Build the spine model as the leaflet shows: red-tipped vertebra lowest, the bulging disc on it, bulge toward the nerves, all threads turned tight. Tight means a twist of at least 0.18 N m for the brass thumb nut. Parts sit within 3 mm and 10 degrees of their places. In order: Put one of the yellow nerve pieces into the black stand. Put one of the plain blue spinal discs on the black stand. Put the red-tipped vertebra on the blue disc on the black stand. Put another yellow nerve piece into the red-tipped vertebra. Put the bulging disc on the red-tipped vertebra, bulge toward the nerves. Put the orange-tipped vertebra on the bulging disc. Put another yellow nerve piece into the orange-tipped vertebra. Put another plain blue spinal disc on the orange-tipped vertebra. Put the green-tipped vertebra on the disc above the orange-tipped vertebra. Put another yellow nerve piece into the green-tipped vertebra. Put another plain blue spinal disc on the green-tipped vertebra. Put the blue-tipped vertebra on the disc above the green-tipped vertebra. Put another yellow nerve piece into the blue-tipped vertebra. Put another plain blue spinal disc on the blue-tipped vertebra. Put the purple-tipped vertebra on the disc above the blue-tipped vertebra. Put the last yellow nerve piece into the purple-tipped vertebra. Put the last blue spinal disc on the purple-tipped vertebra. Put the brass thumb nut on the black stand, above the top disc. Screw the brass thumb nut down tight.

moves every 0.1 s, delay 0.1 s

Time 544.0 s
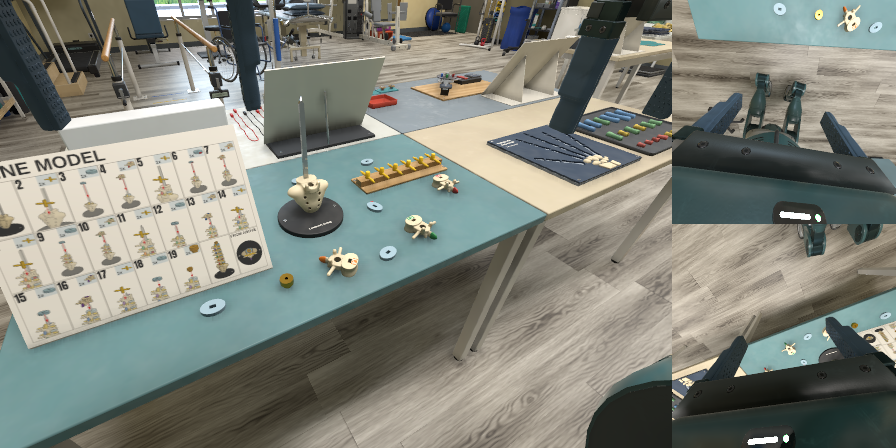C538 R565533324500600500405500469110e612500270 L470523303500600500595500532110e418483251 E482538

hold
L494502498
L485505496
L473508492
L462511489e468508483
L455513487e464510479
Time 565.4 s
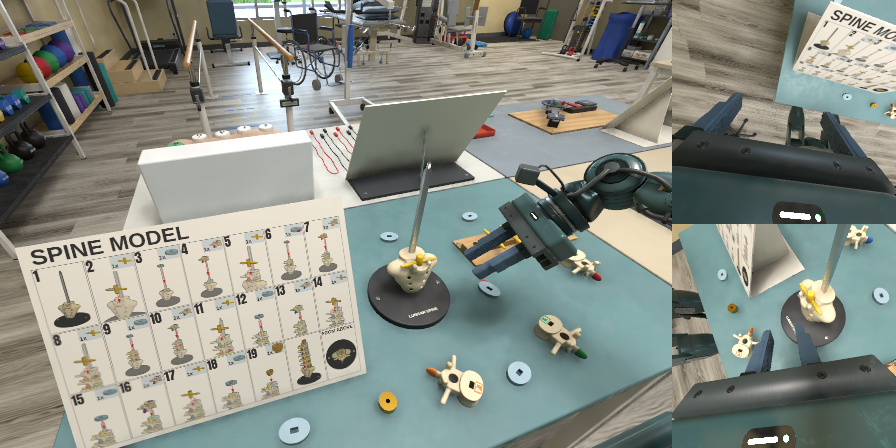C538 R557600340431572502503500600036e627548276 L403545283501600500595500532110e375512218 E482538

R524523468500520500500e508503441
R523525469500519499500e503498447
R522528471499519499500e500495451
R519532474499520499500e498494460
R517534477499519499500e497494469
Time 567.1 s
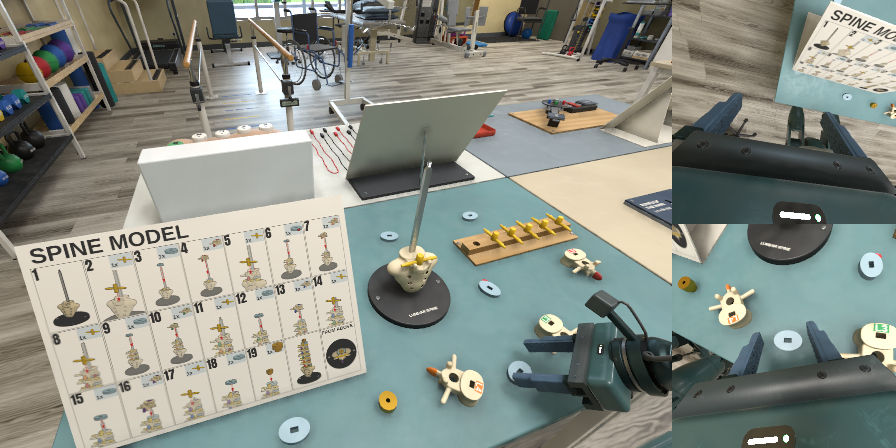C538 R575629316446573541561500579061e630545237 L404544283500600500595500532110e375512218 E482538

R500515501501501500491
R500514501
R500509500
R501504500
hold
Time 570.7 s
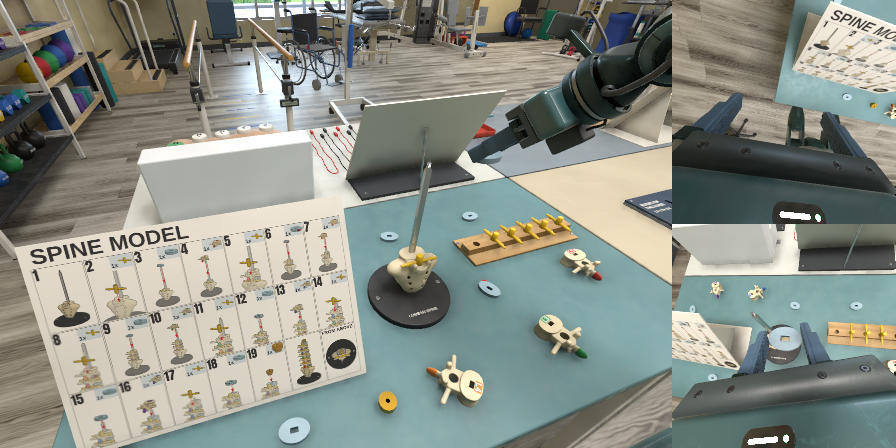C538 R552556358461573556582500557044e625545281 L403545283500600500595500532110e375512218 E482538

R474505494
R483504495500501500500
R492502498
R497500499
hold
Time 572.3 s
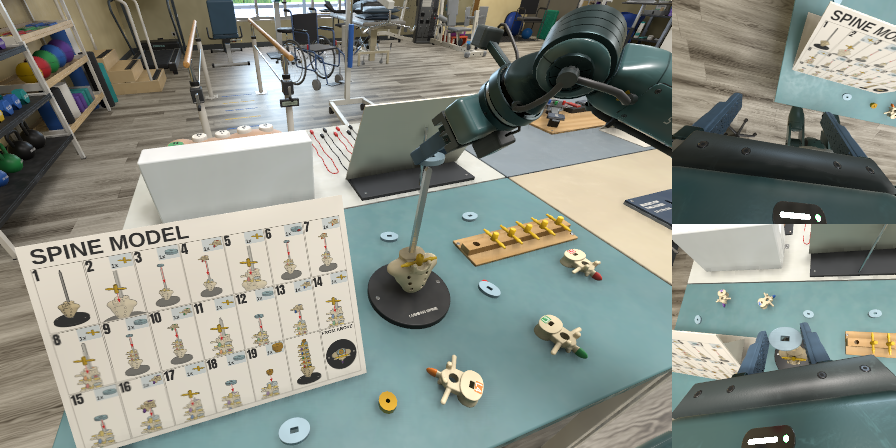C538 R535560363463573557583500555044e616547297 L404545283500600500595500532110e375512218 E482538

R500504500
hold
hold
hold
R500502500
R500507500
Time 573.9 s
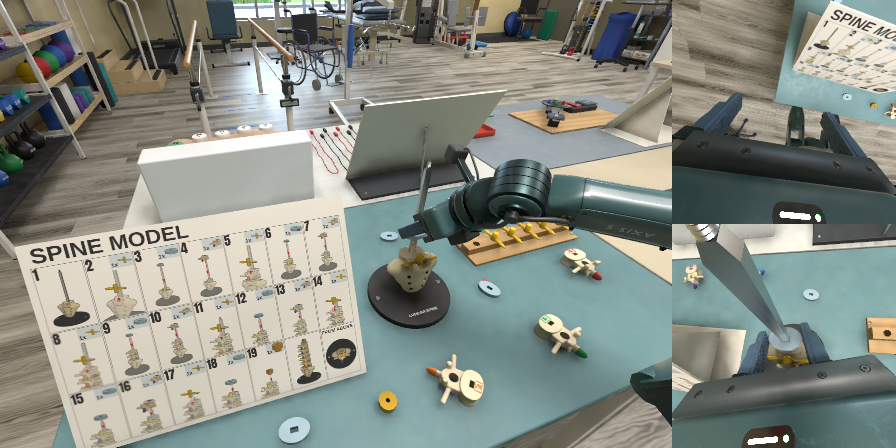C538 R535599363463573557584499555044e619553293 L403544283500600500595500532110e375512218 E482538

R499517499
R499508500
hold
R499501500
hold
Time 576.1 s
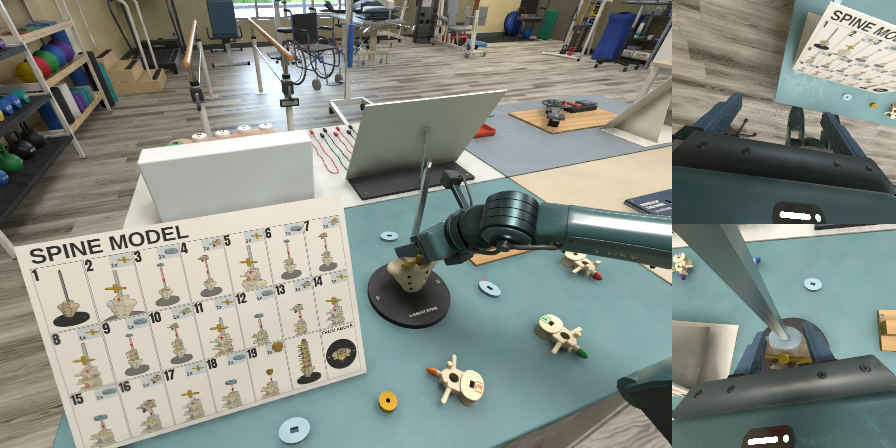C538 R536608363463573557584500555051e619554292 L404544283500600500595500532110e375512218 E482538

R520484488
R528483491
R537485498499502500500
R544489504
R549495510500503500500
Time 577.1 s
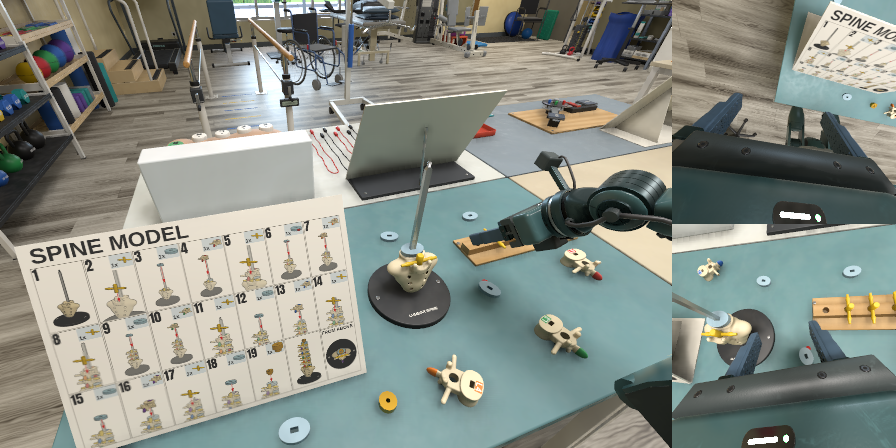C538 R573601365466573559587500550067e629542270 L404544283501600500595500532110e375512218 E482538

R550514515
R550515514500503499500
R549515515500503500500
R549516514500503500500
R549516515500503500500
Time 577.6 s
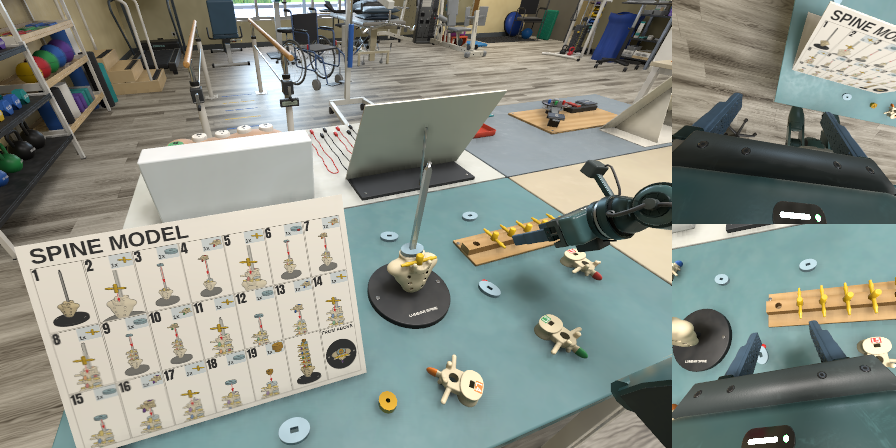C538 R599608373469573561589500545067e629543270 L404544283501600500595500532110e375512218 E482538

R548519514500503499500
R547521514500503499500
R545522514
R540520512500502500500
R534516510501503500500
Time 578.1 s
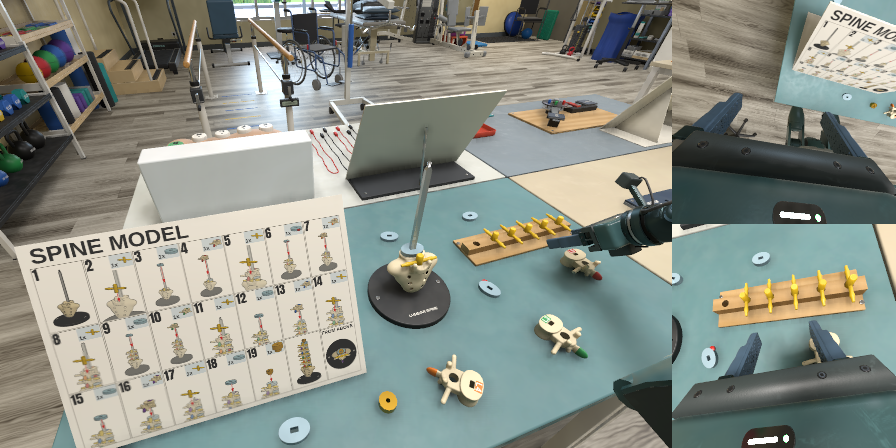C538 R624618380472573562591500541067e626548279 L404544283500600500595500532110e375512218 E482538

R524512507
R515507504
R507503502
hold
hold
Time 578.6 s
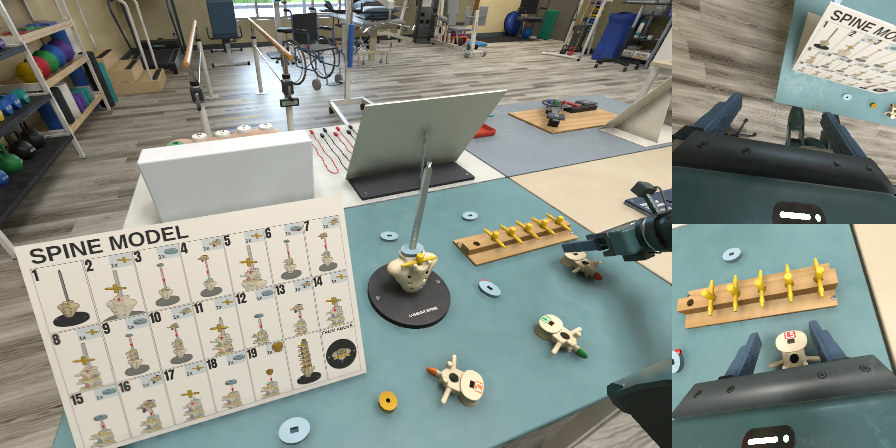C538 R635624384474573563592500538067e623553286 L403544283500600500595500532110e375512218 E482538

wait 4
R500501500
hold
hold
hold
R501505500499501500500
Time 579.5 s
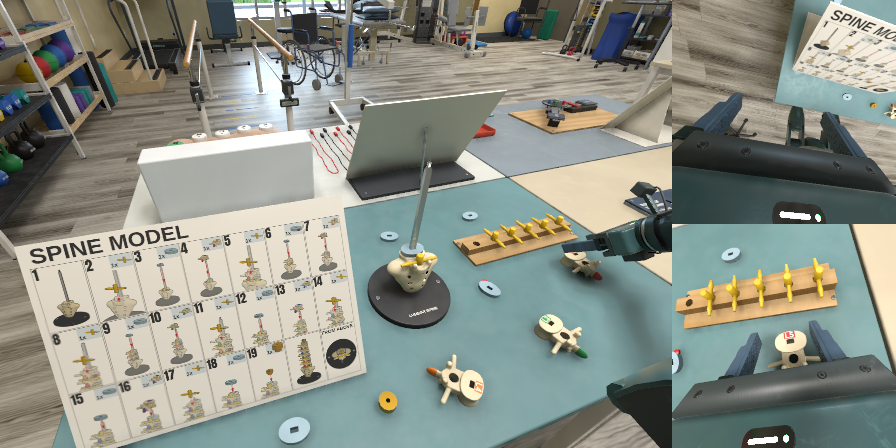C538 R635624384474573563592500538067e623553286 L404544283500600500595500532110e375512218 E482538

R502510500
R503517501500501500500
R504520500500501500491
R502517500500501500500
R501511500
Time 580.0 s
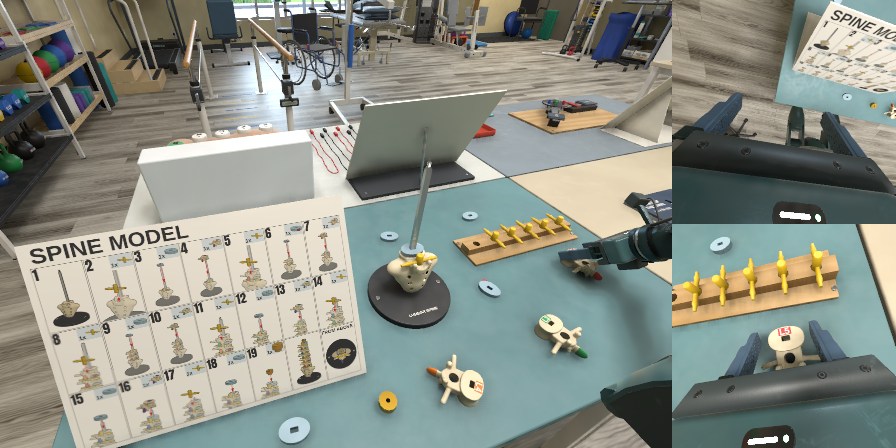C538 R637631384475573563593500537067e621557288 L404544283500600500595500532110e375512218 E482538

hold
hold
R500500500
R500500500500500500479
hold
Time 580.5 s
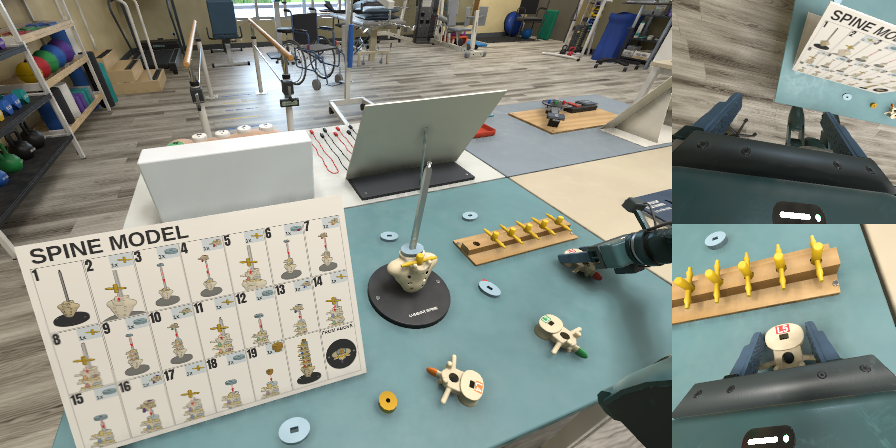C538 R637633384475573563593500536058e620558290 L404544283500600500595500532110e375512218 E482538

hold
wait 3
R500496500
R500491500
R498482499
R494475498
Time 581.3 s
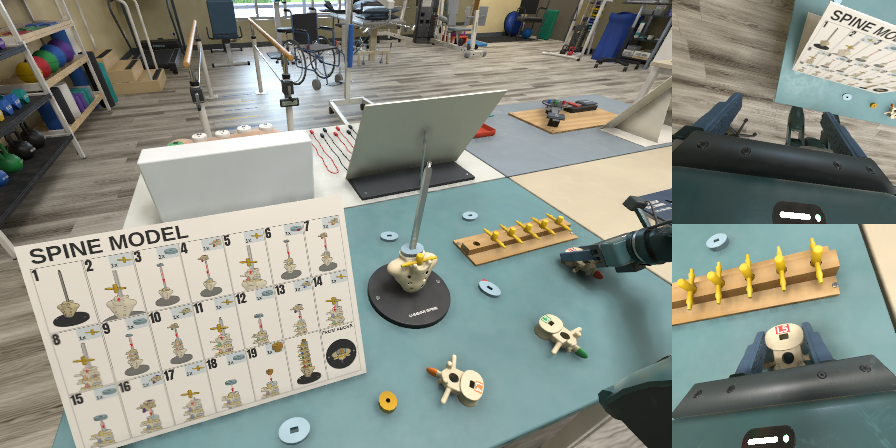C538 R637631384475573563593500536049e621557289 L403544283500600500595500532110e375512218 E482538

R486470496
R477467493
R468466490500501500500
R463465488
R460466488
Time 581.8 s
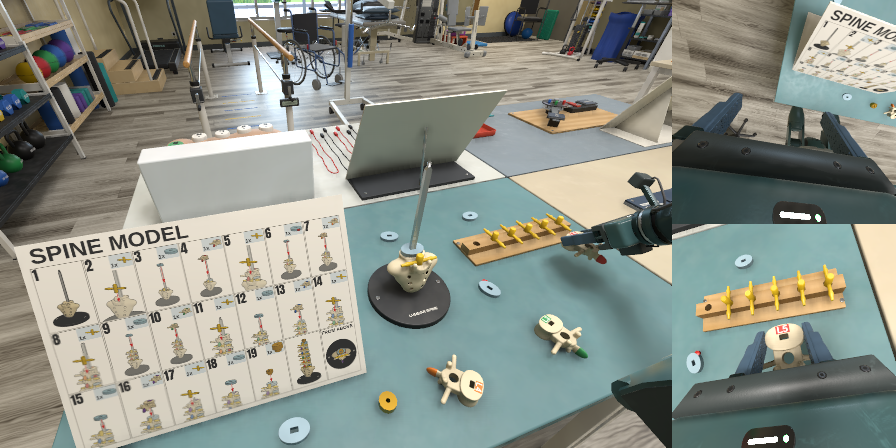C538 R628616381476573564593500536049e626548278 L404544283500600500595500532110e375512218 E482538

R460466488
R459468488500501500500
R458469487
R457470487e502494488
R457470487500501501500
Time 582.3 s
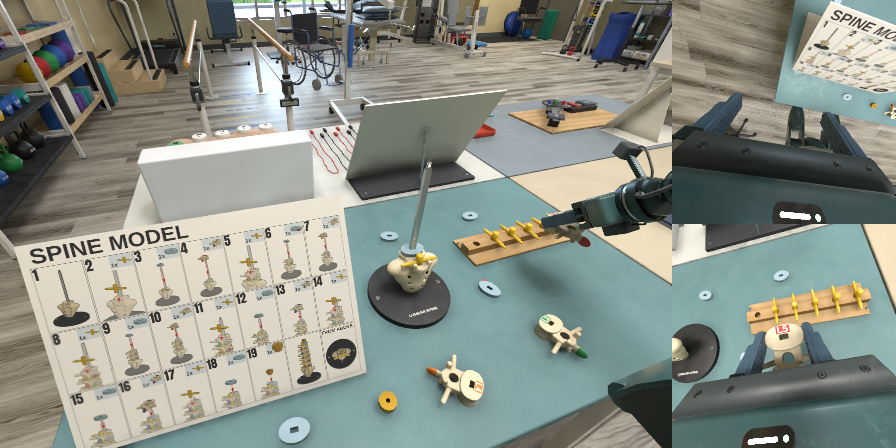C538 R609600375477573564594499534049e629540267 L404544283500600500595500532110e375512218 E482538

R457470488
R458470487
R457470487
R457470487500501500500
R457470487
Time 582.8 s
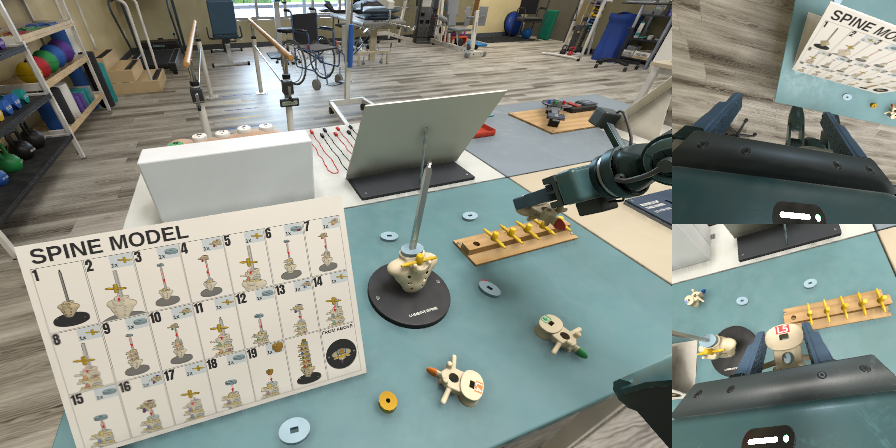C538 R587585368477573564594500534049e629538265 L404545283500600500595500532110e375512218 E482538

R457470487
R457471487499501501500
R456472487
R455474487
R454475487500500500500
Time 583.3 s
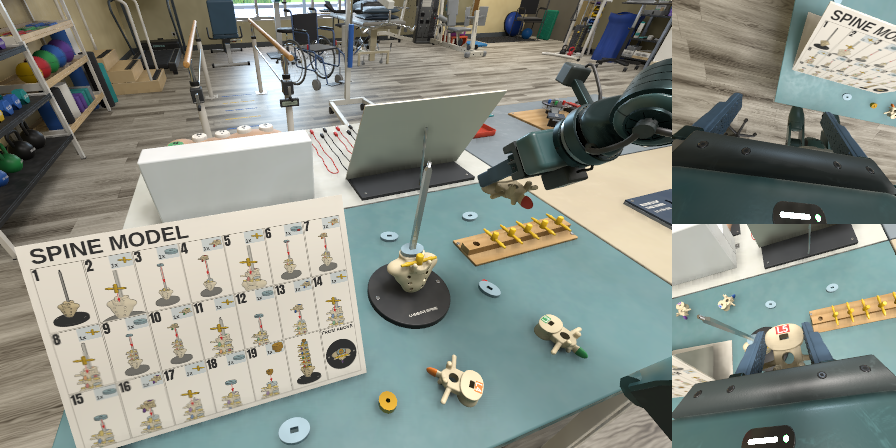C538 R562568360478573564595500532049e627543275 L404545283500600500595500532110e375512218 E482538

R456476488500501500500
R460478488
R471484491e480504533
R482490495
R492496498
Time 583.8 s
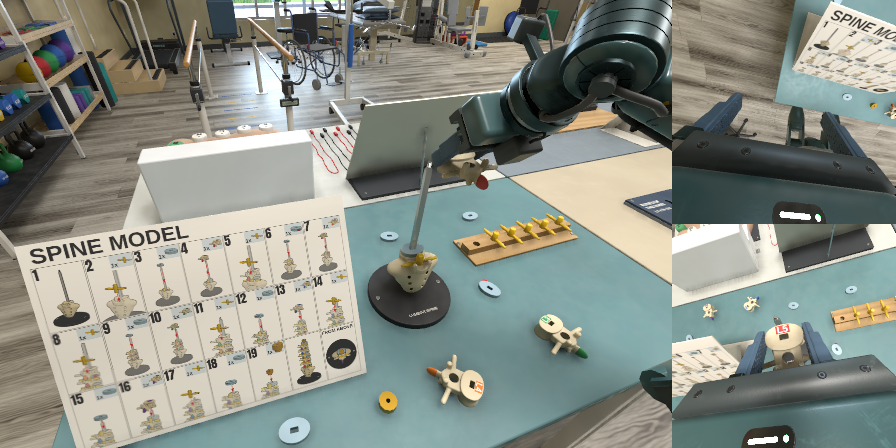C538 R541556354479573565595500531049e616550297 L404545283500600500595500532110e375512218 E482538

hold
R500500500
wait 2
R499500504
R497501508
R495502516
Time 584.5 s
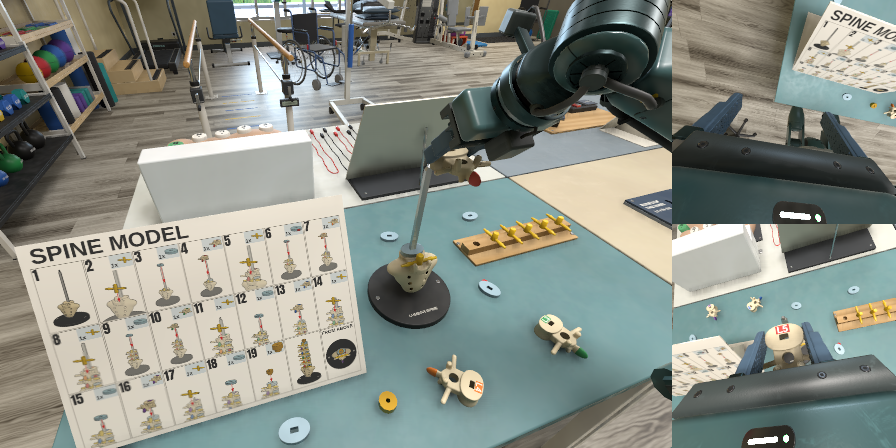C538 R539555354479573565595500531049e614549299 L404545283500600500595500532110e375512218 E482538

R493502521500501500500
R494503519
R495505514
R498506507
R499506503
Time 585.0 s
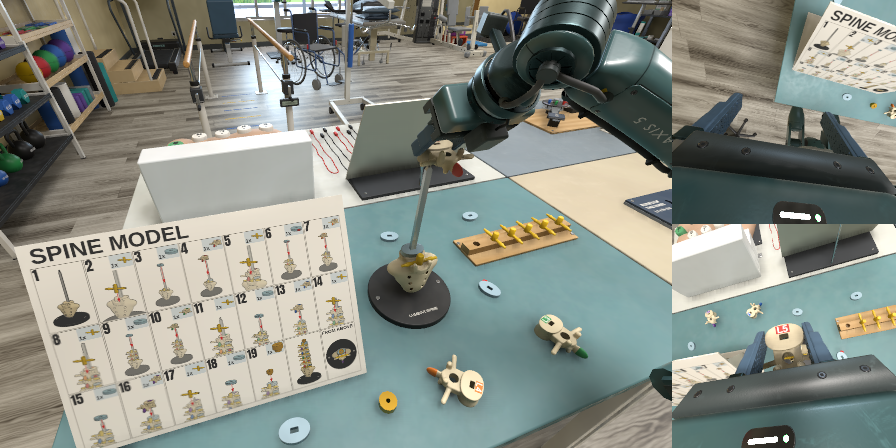C538 R536557362480574564595500530049e610551304 L404545283500600500595500532110e375512218 E482538

R500505500
R500504500
hold
hold
hold
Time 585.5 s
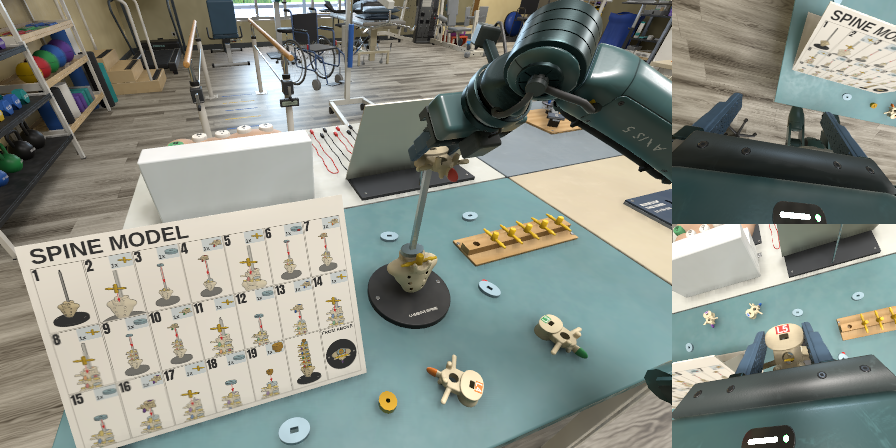C538 R536559363479573565595500530049e610552304 L404545283500600500595500532110e375512218 E482538

R500505500
R500512500
R500527500
R500540500
R501549500
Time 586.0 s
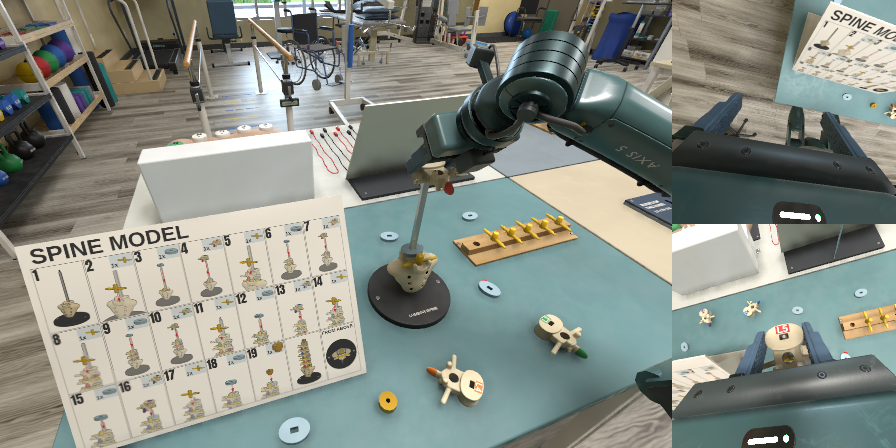C538 R536567363480574565595500530049e611553303 L404545283500600500595500532110e375512218 E482538

R500552500
R500553500
R500553500
R500547500501500500500
R500540500
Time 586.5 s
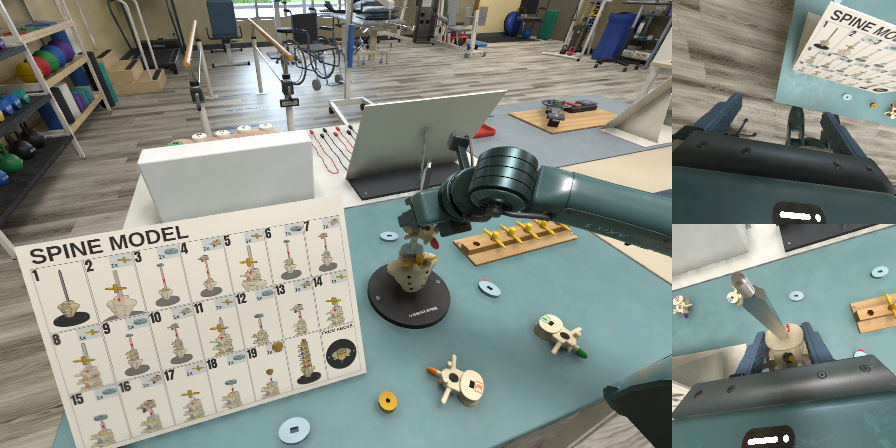C538 R536592363479574564595500530049e615559297 L404545283500600500595500532110e375512218 E482538

R500525500
R500513500
R500504500
hold
hold
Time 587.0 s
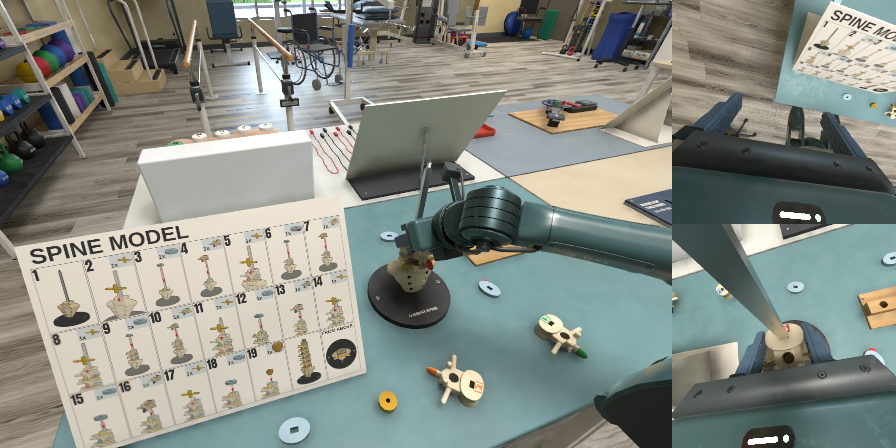C538 R536604363479573565595500530049e615562296 L404545283500600500595500532110e375512218 E482538

R500500500500500500510
R500500500500500500507
hold
hold
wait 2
R501498498
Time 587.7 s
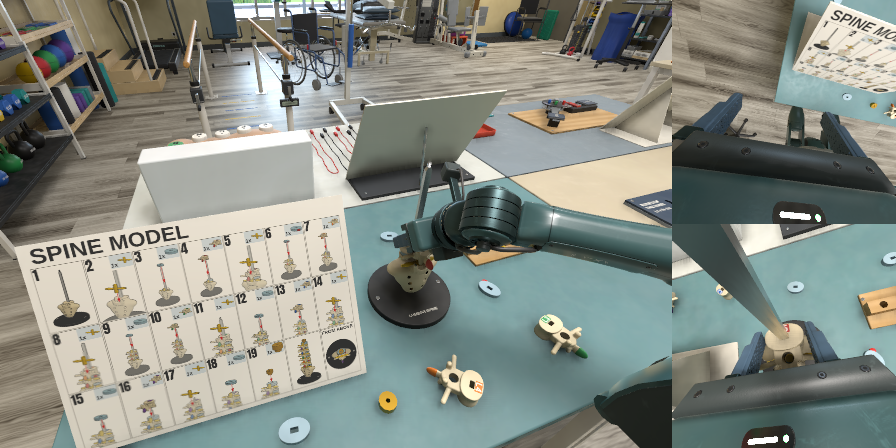C538 R536604363479573565595500530056e615562296 L404545283500600500595500532110e375512218 E482538

R502496496
R504492491
R506488487
R512482488
R519479493
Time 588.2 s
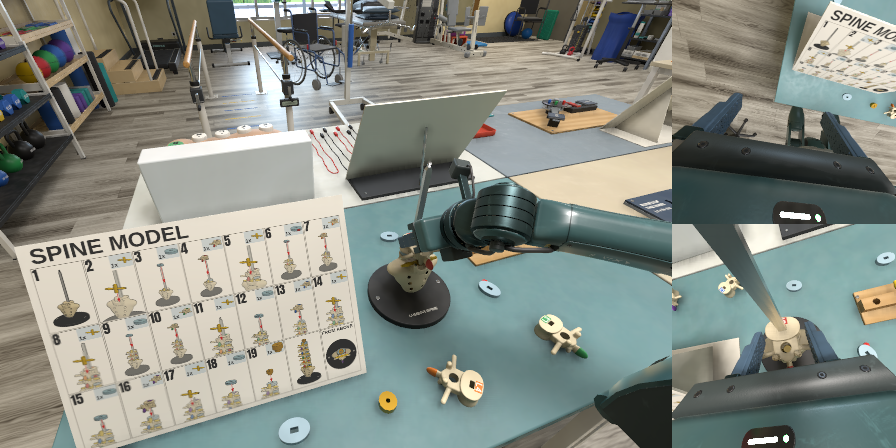C538 R538600359479573565595500530056e617560293 L404545283500600500595500532110e375512218 E482538

R527480503
R533484513
R538492522501499500500
R540500528501499500474
R541509530
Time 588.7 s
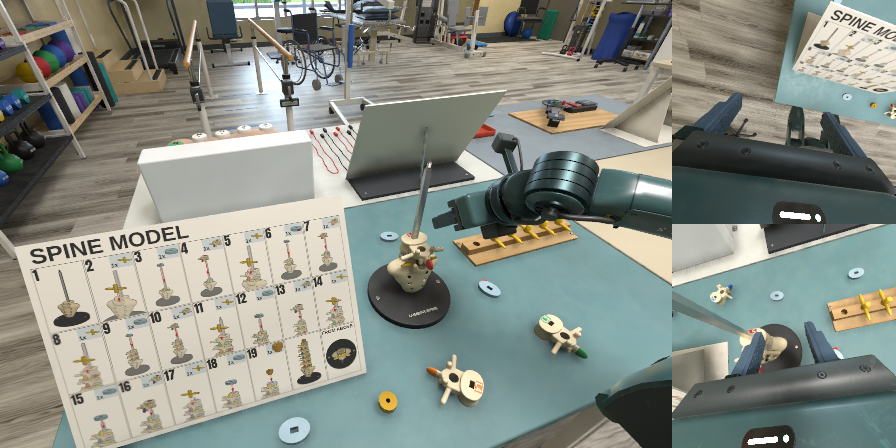C538 R554592365479572566595500531055e624550283 L404545283500600500595500532110e375512218 E482538

R542514530
R542516529501500500500
R542517529
R540520529501499500500
R538523528
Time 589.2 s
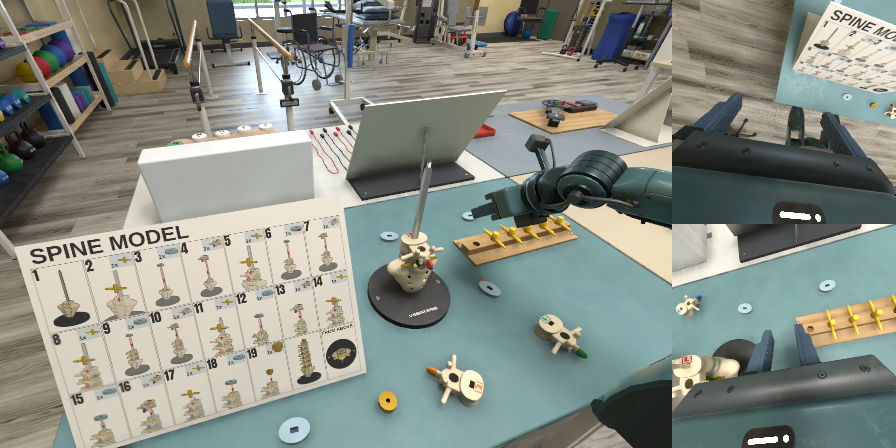C538 R576599380478572566595500531030e625547280 L404545283500600500595500532110e375512218 E482538

R535527525
R533530523501500500500
R526530519
R521527515
R514520510501499500500
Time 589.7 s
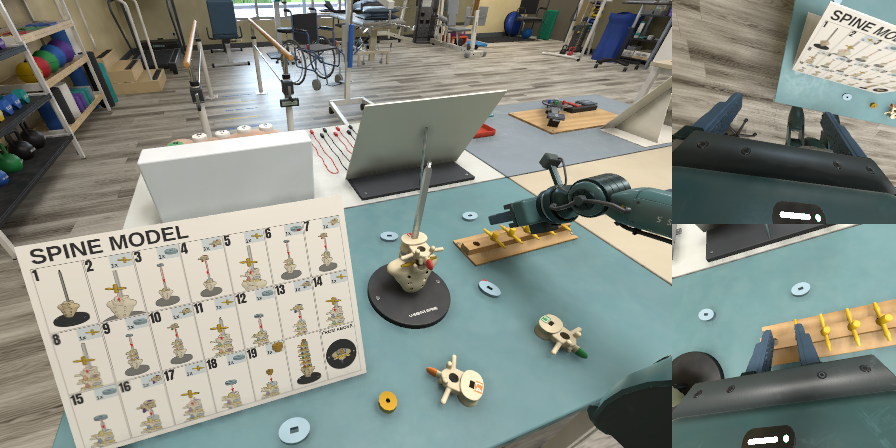C538 R592614393477571567595500532030e623554285 L403545283500600500595500532110e375512218 E482538

R509513505e497503506
R504505502
R501500501
hold
hold
hold
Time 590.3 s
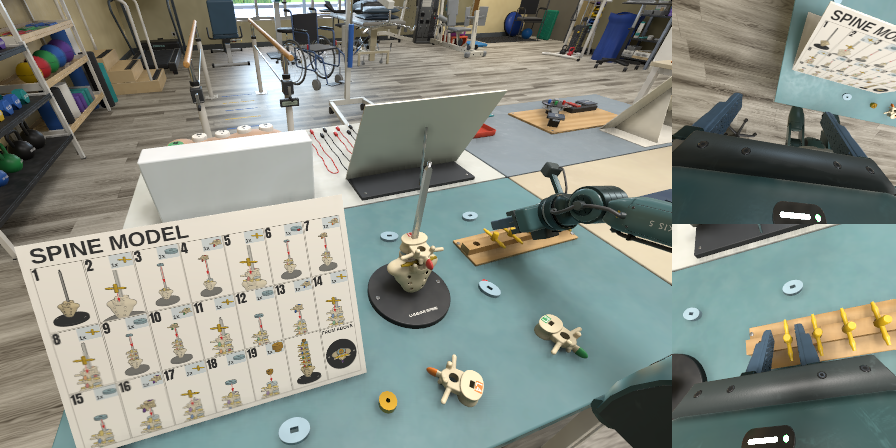C538 R595618395477570567594500533030e621556288 L403544283500600500595500532110e375512218 E482538

R499504502
R499509503499501500500
R499515504
R499518504500501500491
R500516503
R500511501
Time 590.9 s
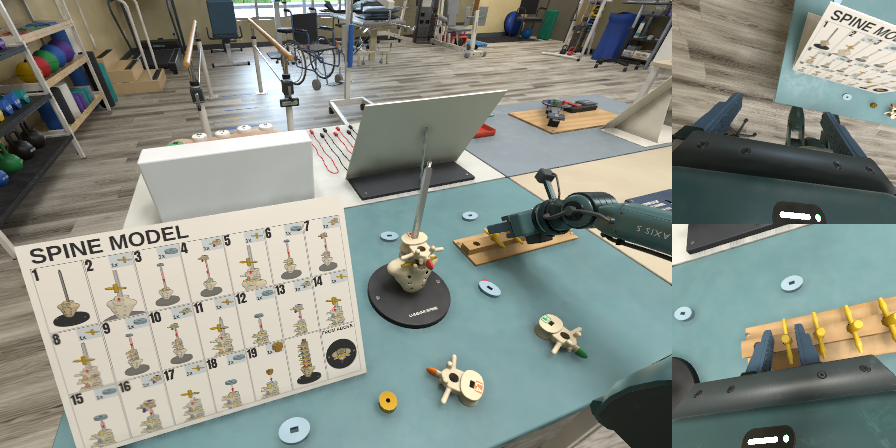C538 R595624396478571567595500532030e620559290 L404544283500600500595500532110e375512218 E482538

hold
hold
hold
R500500500500500500479
hold
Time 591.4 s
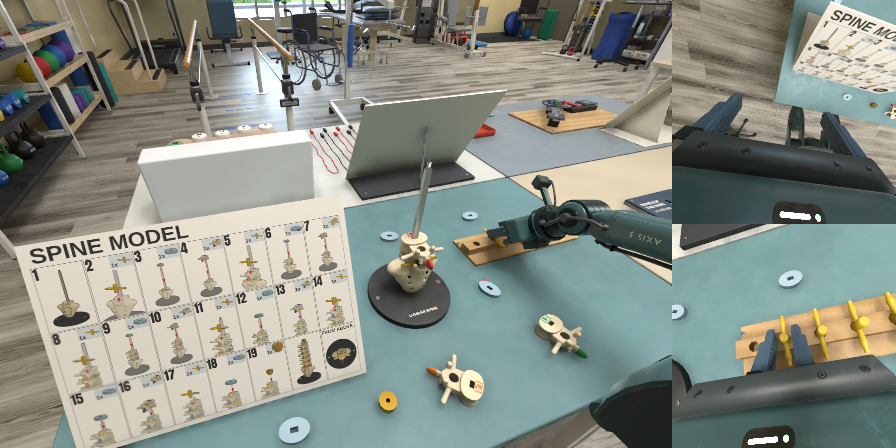C538 R595626397478571567595500532021e619560291 L404544283500600500595500532110e375512218 E482538

hold
hold
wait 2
R500496500
R500491500
R500482500
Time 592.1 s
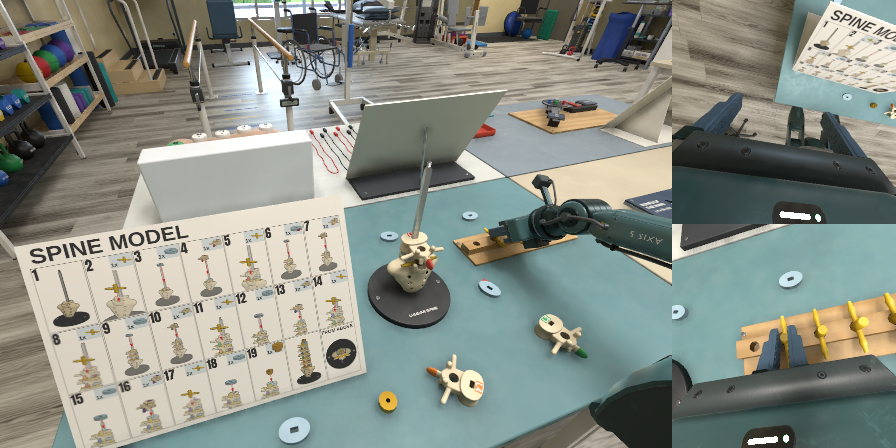C538 R595625397478571567595500532012e619560291 L404544283500600500595500532110e375512218 E482538

R499475499500499500500
R497470497500495500500
R493471495500491500500
R489471492500486501500
R486473489500482501500
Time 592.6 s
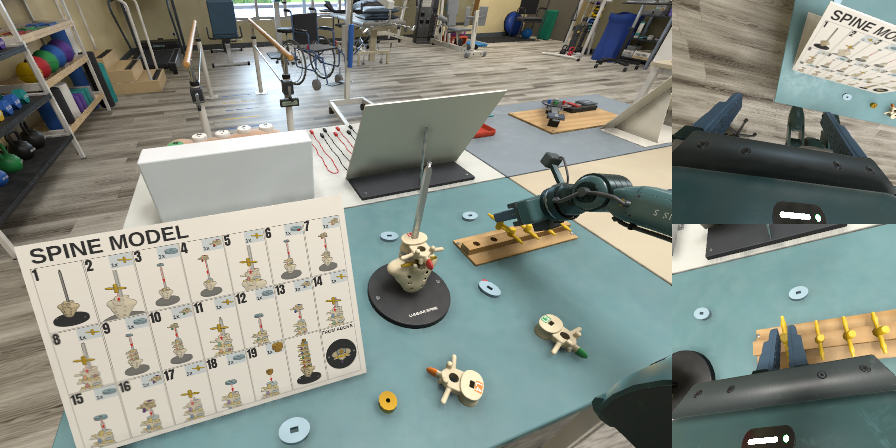C538 R593612395472571565592500540012e621556288 L403544283500600500595500532110e375512218 E482538

R485474487500480500500
R483475487500480500500
R482477486500480500500
R481480484500480500500
R479483482500480500500
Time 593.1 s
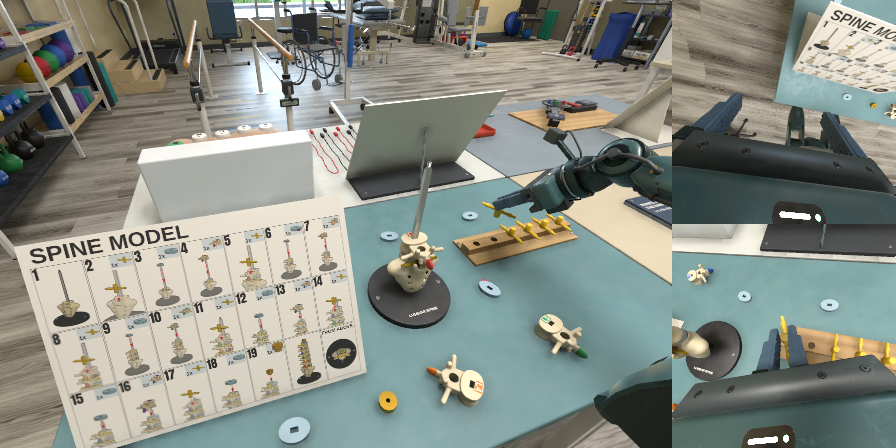C538 R585599388451571551573500569012e623552286 L404544283500600500595500532110e375512218 E482538

R477486481499479500500
R476488480499479500500
R476488480500480501500
R477488480500480501500
R477488480500480500500
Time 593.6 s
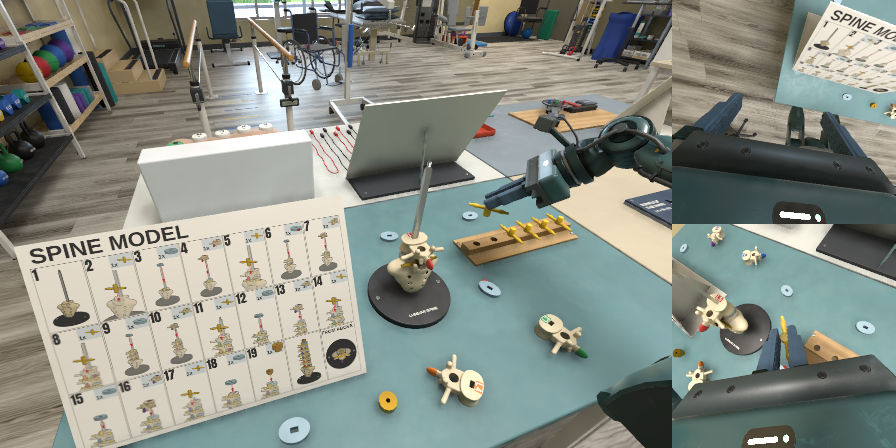C538 R573592378436571531543500590012e622552287 L404544283500600500595500532110e375512218 E482538

R477488480500480500500
R477488480500480500500
R477489480499480500500
R476491480499480500500
R477497480500480500500
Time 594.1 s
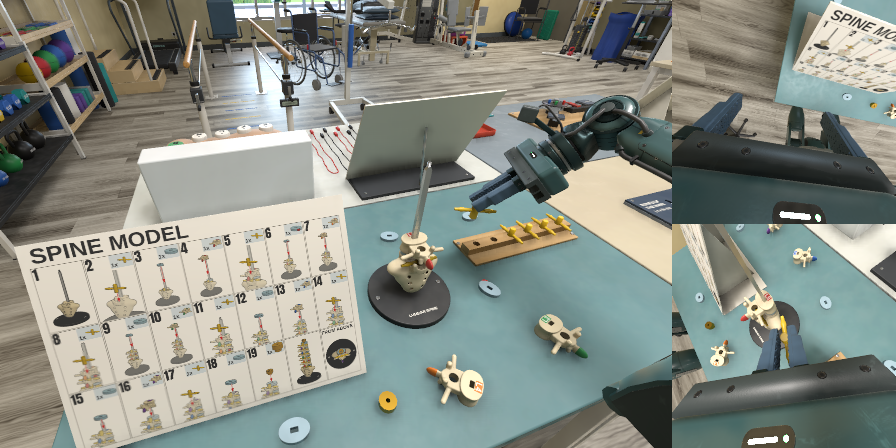C538 R561586367430571506508500600012e619554291 L404544283500600500595500532110e375512218 E482538

R478503481500480500500
R479509482500480500500
R481512483500482500500
R486511487500487500500
R492507491500492500500
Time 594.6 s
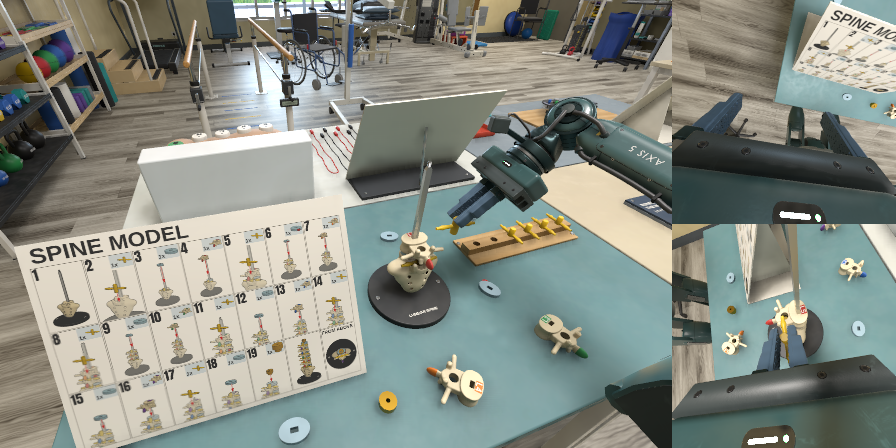C538 R550589358432571482474500597012e615559298 L404544283500600500595500532110e375512218 E482538

R496503496499496500500
hold
R500500500500500500500
hold
hold
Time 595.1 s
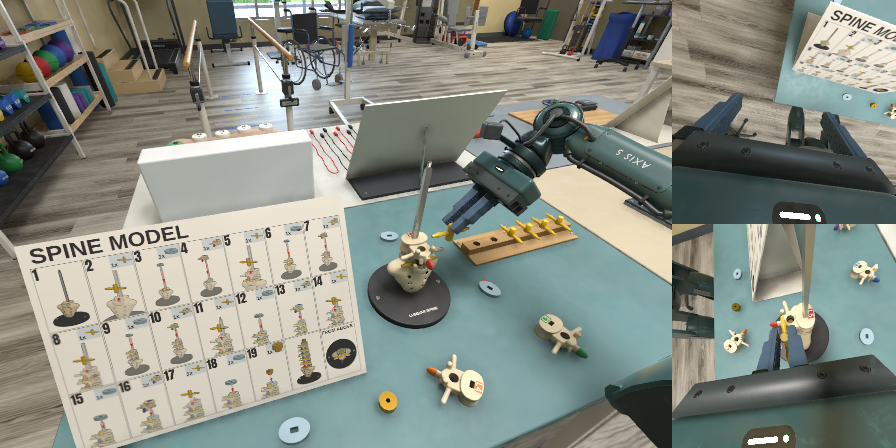C538 R548590356433571478469500595012e613560299 L404544283500600500595500532110e375512218 E482538

hold
R495500500
R488501499e498498503
R479503499
R474504498
R478506498
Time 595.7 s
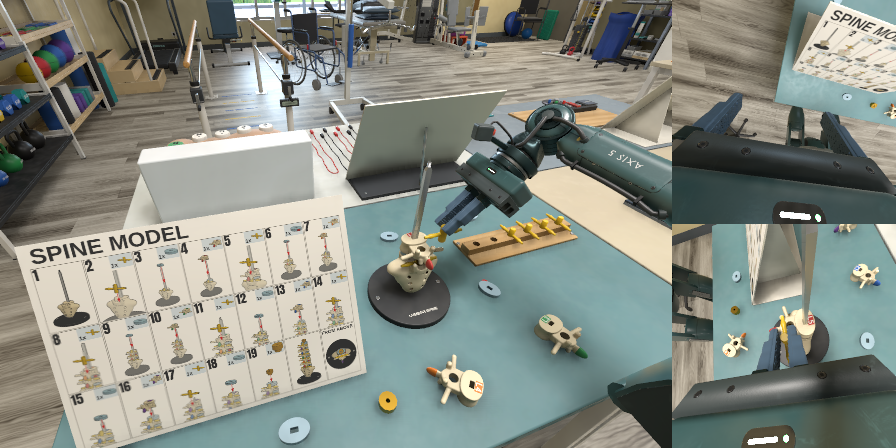C538 R544591356433571478469500595012e612560300 L404545283500600500595500532110e375512218 E482538

R486508498
R493510500
R497511500
R500511500
R501511500
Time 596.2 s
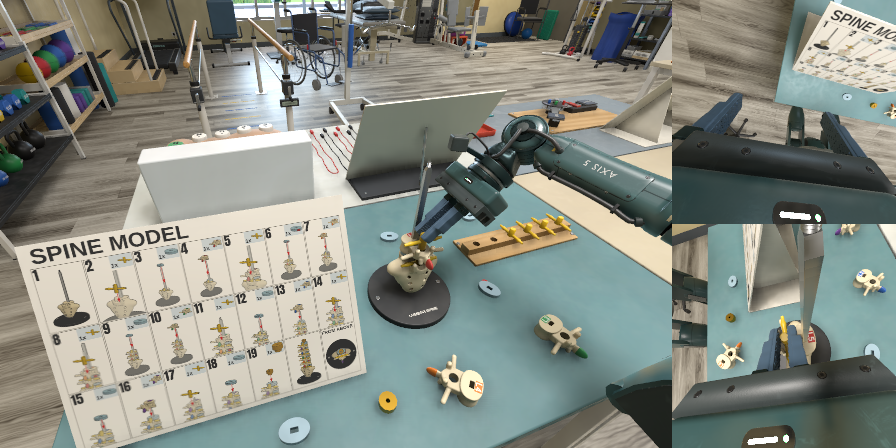C538 R537595355433571478469500595012e610562302 L404545283500600500595500532110e375512218 E482538

R501508500
R500505500
hold
hold
R500501500500500500510
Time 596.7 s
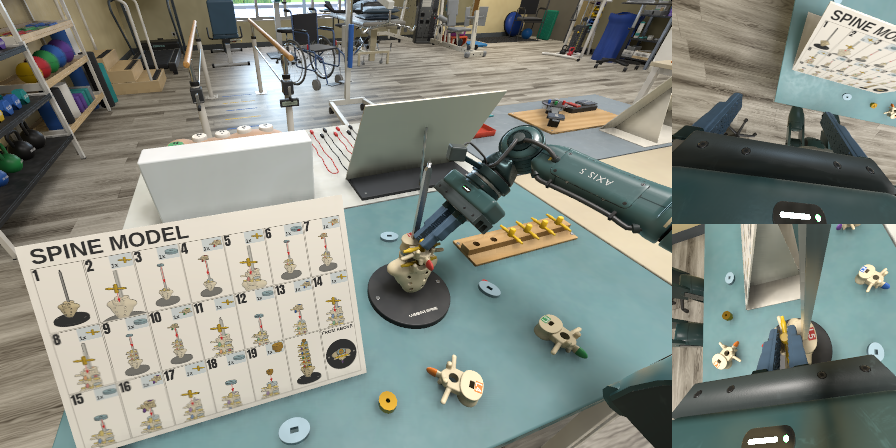C538 R537599355433571478469500595012e611563302 L404545283500600500595500532110e375512218 E482538

R500501500500500500506
hold
R500500500
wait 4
R502498501
R505496501
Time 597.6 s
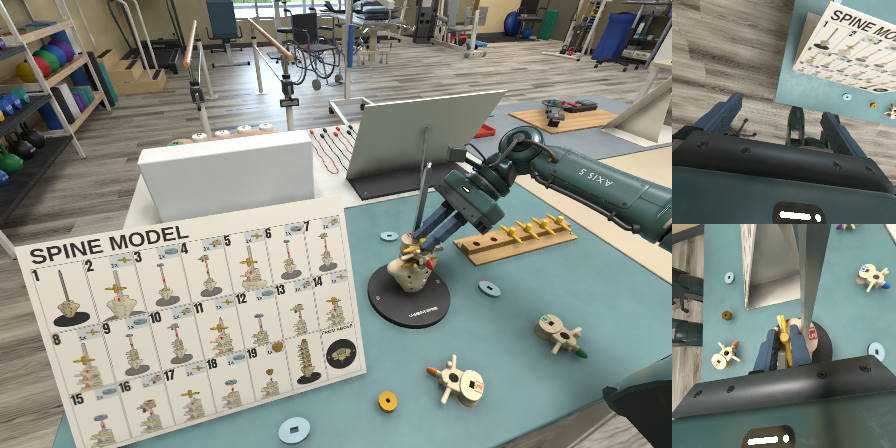C538 R537599355433571478469500595018e611563301 L404545283500600500595500532110e375512218 E482538

R511492502
R518490503500499500500
R527493504500498499500
R533500504500496499500
R537513503500494499500
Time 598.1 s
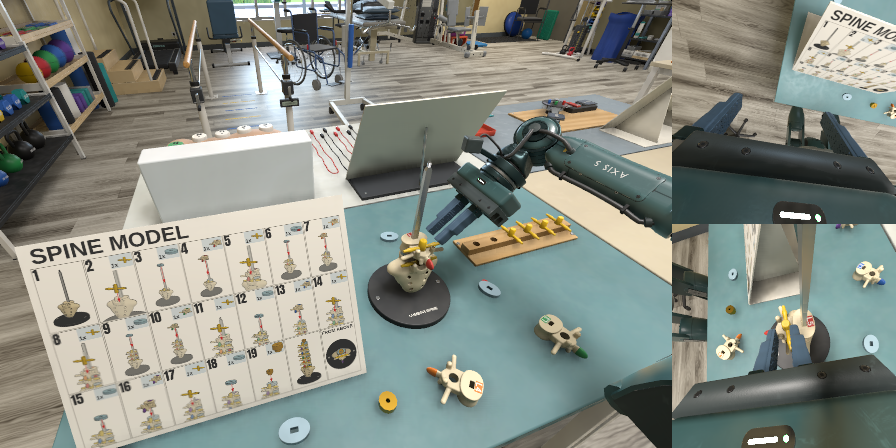C538 R545596356433571478468500595018e612561300 L404545283500600500595500532110e375512218 E482538

R539526503500493499540
R539535503500492499540
R537539503500491499539
R535541502501491499500
R533541502501492499500
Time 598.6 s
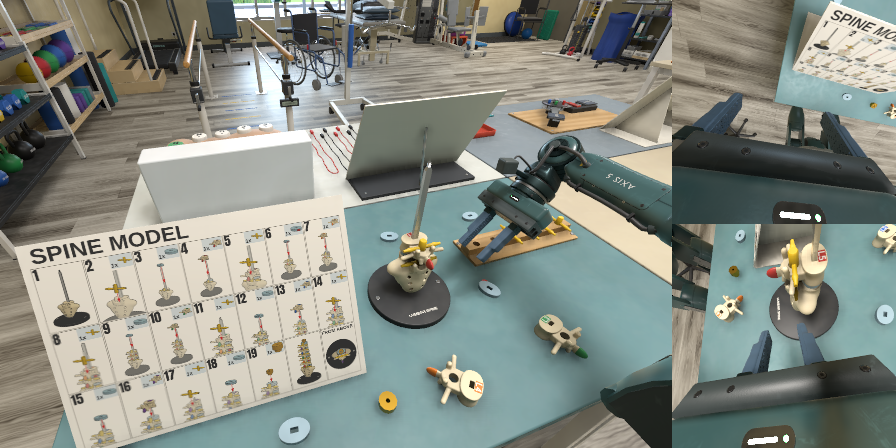C538 R564608358437572470457500590041e610564301 L404545283500600500595500532110e375512218 E482538

R528538501500493499500
R522532502500494499500
R515523501501495498500
R510514501
R504507500500499499500
